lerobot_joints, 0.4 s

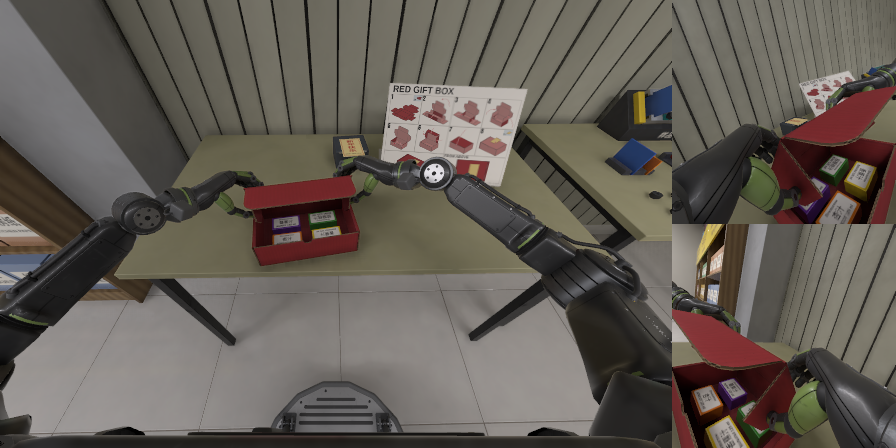R joints 58 35 -59 86 98 -35 -11, 571 -20 927, 3 63 -78, 69 55 47, 50, tips 15 15 125, 21 80 125, 4 80 125, -13 80 122, -28 82 109. L joints 28 58 -29 109 78 -32 12, 526 196 928, 26 -57 -78, -85 25 -47, 50, tips 15 -15 124, 21 -80 126, 4 -79 126, -13 -80 122, -27 -82 109. Torso joints 366. Base. Head 0 49. Camera 100 1 1332, 66 0 -75, 0 -100 0
{"right_j1.pos": 58.0, "right_j2.pos": 35.4, "right_j3.pos": -58.9, "right_j4.pos": 86.3, "right_j5.pos": 98.5, "right_j6.pos": -34.7, "right_j7.pos": -10.8, "right_grip.pos": 52, "right_thumb_x.pos": 15.2, "right_thumb_y.pos": 14.6, "right_thumb_z.pos": 124.5, "right_index_x.pos": 21.2, "right_index_y.pos": 79.5, "right_index_z.pos": 125.2, "right_middle_x.pos": 4.1, "right_middle_y.pos": 79.7, "right_middle_z.pos": 125.3, "right_ring_x.pos": -12.6, "right_ring_y.pos": 79.8, "right_ring_z.pos": 121.9, "right_little_x.pos": -27.5, "right_little_y.pos": 81.8, "right_little_z.pos": 109.2, "left_j1.pos": 28.0, "left_j2.pos": 58.0, "left_j3.pos": -29.2, "left_j4.pos": 109.2, "left_j5.pos": 78.3, "left_j6.pos": -32.1, "left_j7.pos": 11.7, "left_grip.pos": 52, "left_thumb_x.pos": 15.1, "left_thumb_y.pos": -15.1, "left_thumb_z.pos": 124.1, "left_index_x.pos": 21.1, "left_index_y.pos": -80.4, "left_index_z.pos": 125.6, "left_middle_x.pos": 3.8, "left_middle_y.pos": -79.5, "left_middle_z.pos": 125.7, "left_ring_x.pos": -12.7, "left_ring_y.pos": -79.9, "left_ring_z.pos": 122.0, "left_little_x.pos": -27.3, "left_little_y.pos": -82.1, "left_little_z.pos": 109.4, "t1.pos": 366.1, "forward.pos": 0.0, "left.pos": 0.0, "turn_left.pos": 0.0, "pan.pos": 0.1, "tilt.pos": 48.8}

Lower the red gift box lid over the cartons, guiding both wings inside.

{"right_j1.pos": 55.2, "right_j2.pos": 36.1, "right_j3.pos": -58.3, "right_j4.pos": 86.9, "right_j5.pos": 98.9, "right_j6.pos": -33.7, "right_j7.pos": -13.2, "right_grip.pos": 52, "right_thumb_x.pos": 15.2, "right_thumb_y.pos": 14.3, "right_thumb_z.pos": 125.1, "right_index_x.pos": 21.2, "right_index_y.pos": 79.4, "right_index_z.pos": 125.1, "right_middle_x.pos": 4.0, "right_middle_y.pos": 79.5, "right_middle_z.pos": 125.2, "right_ring_x.pos": -12.6, "right_ring_y.pos": 79.6, "right_ring_z.pos": 121.8, "right_little_x.pos": -27.6, "right_little_y.pos": 82.7, "right_little_z.pos": 109.1, "left_j1.pos": 24.4, "left_j2.pos": 58.8, "left_j3.pos": -29.2, "left_j4.pos": 109.6, "left_j5.pos": 78.8, "left_j6.pos": -29.1, "left_j7.pos": 9.7, "left_grip.pos": 52, "left_thumb_x.pos": 15.3, "left_thumb_y.pos": -13.9, "left_thumb_z.pos": 124.1, "left_index_x.pos": 21.0, "left_index_y.pos": -78.4, "left_index_z.pos": 124.6, "left_middle_x.pos": 3.8, "left_middle_y.pos": -79.3, "left_middle_z.pos": 125.7, "left_ring_x.pos": -12.8, "left_ring_y.pos": -79.7, "left_ring_z.pos": 122.0, "left_little_x.pos": -27.4, "left_little_y.pos": -81.9, "left_little_z.pos": 109.5, "t1.pos": 366.1, "forward.pos": -0.2, "left.pos": 0.0, "turn_left.pos": 0.0, "pan.pos": 0.2, "tilt.pos": 48.8}
